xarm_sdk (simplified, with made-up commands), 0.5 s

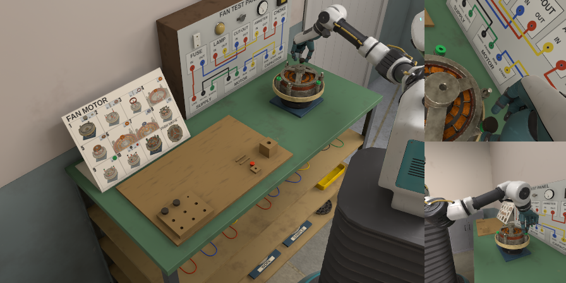R 485 -615 157, 1 0 -100, 98 18 1, 16, tips 15 25 125, 15 69 125, 7 43 74, -10 40 66, -21 39 60. Base. Camera 94 905 1098, 36 -65 -67, -89 -45 -4
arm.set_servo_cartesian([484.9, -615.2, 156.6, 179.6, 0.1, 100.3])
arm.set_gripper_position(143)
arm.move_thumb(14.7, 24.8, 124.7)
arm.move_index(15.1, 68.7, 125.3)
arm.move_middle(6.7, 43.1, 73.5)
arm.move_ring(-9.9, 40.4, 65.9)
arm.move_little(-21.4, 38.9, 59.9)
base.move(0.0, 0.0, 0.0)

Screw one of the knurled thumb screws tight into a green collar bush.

arm.set_servo_cartesian([486.4, -616.4, 185.2, 179.6, 0.2, 100.1])
arm.set_gripper_position(110)
arm.move_thumb(14.6, 26.7, 123.8)
arm.move_index(14.2, 68.8, 125.2)
arm.move_middle(6.6, 43.3, 73.1)
arm.move_ring(-9.9, 40.4, 66.0)
arm.move_little(-21.2, 38.9, 60.0)
base.move(0.0, -0.1, 0.0)
